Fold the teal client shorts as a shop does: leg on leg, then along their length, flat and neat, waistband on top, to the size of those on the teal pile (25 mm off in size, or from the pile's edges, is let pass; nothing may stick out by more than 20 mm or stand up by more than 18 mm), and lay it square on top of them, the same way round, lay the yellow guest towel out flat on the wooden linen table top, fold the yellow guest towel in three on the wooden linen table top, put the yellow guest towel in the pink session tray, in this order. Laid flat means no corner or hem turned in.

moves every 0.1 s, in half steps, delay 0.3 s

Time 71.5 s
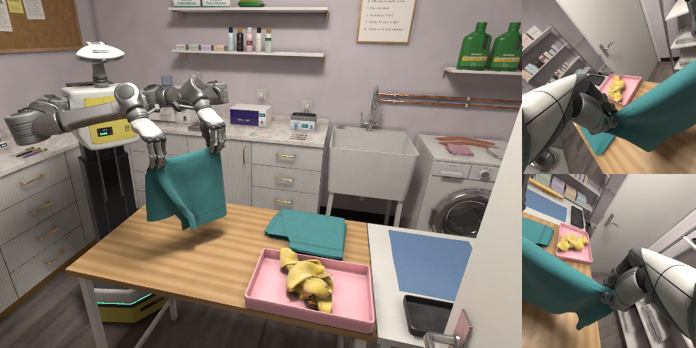C523 R422591491507599492569490428004t516533634i525552635m506554636r489552632e314567507 L460591527508599492431511572003t516465635i526447635m506445637r489448632e449559638

Rt506544479 Lt506454477
Rt506544479 Lt506454477
Rt506544479 Lt506454477
Rt506544479 Lt506454477
Rt506544479 Lt506454477
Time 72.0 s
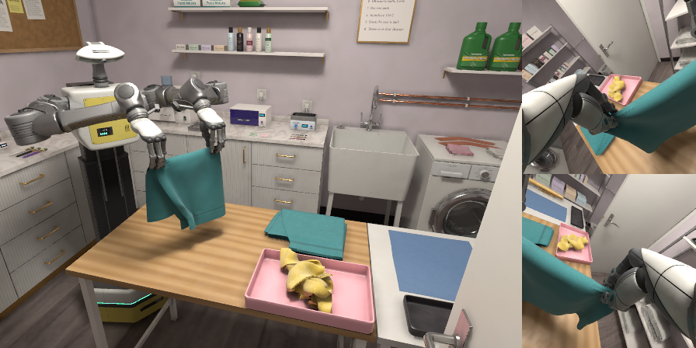C523 R423591491507599492569490428004t516533634i525552635m506554636r489552632e314567507 L460591527508599492431511572003t516465635i526447635m506445637r489448632e449559638

Rt506544479 Lt506454477
Rt506544479 Lt506454477
Rt506544479 Lt506454477
Rt506544479 Lt506454477
Rt506544479 Lt506454477 B499504497
